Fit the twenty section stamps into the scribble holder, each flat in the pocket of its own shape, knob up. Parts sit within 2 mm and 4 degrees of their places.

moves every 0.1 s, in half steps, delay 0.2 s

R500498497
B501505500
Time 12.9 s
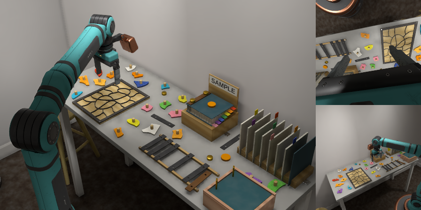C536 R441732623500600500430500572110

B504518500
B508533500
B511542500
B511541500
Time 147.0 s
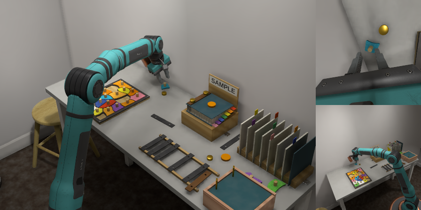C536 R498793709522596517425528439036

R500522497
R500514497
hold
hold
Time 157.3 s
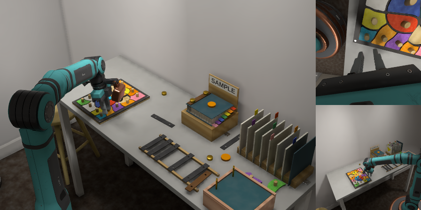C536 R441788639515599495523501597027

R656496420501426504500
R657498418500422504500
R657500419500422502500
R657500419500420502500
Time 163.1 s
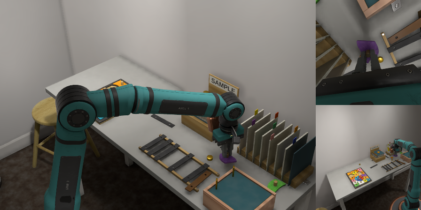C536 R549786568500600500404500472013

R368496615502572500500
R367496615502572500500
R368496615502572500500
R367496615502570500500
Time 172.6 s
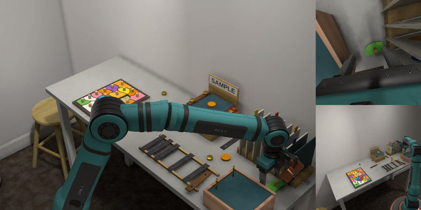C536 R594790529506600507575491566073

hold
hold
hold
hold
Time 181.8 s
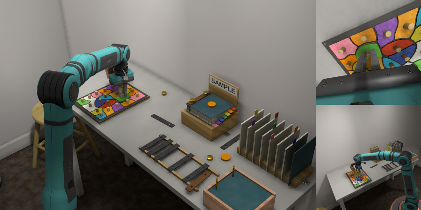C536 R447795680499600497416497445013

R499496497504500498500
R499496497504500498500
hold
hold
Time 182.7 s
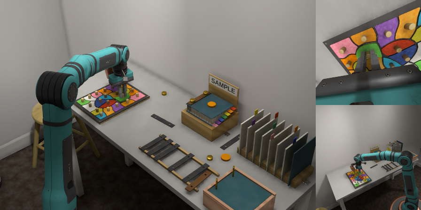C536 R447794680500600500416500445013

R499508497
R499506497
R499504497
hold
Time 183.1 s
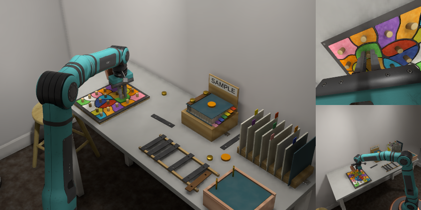C536 R447796680500600500416500445013

hold
R501500498500500500514
hold
hold
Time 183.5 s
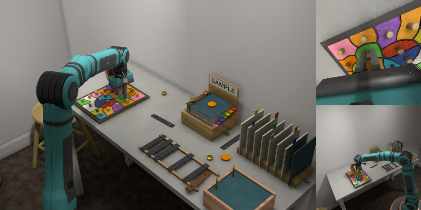C536 R447797680500600500416500445024

hold
R499486497
R499470497
R494438498
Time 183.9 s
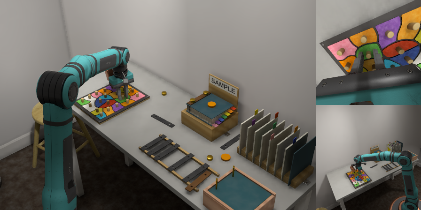C536 R447797680500600500416500445027

R486400500
R468368501
R450354500
R438362500502500501540
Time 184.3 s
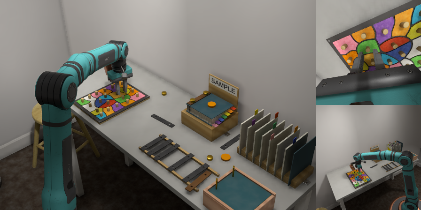C536 R445784681500600500416500445027

R434382502502500501540
R441410502500498500540
R457436500500500500525
R472460499
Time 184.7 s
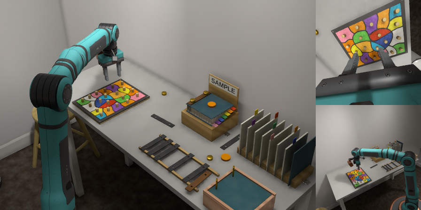C536 R434763681501600500417501445081

hold
R494490498
hold
hold
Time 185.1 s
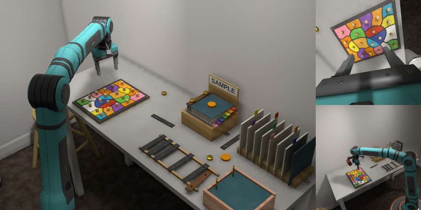C536 R432760681500600500416500445081

hold
hold
hold
hold
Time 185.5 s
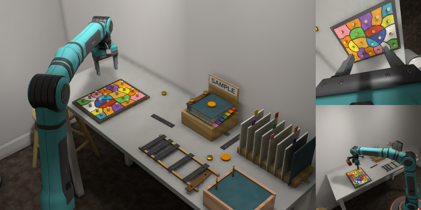C536 R432760682500600500416500445081

hold
hold
hold
hold
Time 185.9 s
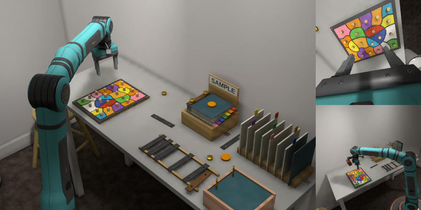C536 R432760682500600500416500445081

done
